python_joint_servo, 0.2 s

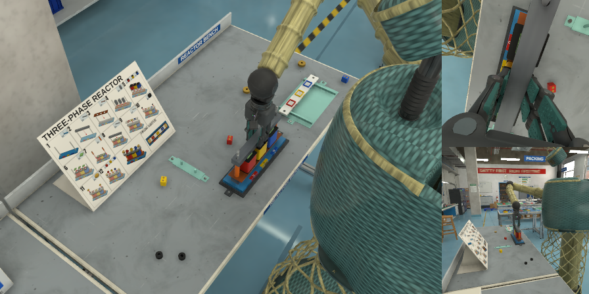R joints 111 33 57 137 -94 -63 3, 463 -53 139, 0 0 -100, 99 12 0, 30. Torso joints 704. Base. Camera -100 744 1253, 43 -47 -77, -74 -68 0
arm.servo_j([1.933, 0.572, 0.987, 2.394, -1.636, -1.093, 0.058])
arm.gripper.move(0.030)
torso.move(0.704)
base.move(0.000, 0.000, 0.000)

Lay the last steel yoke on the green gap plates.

arm.servo_j([1.935, 0.573, 0.988, 2.395, -1.634, -1.093, 0.056])
arm.gripper.move(0.015)
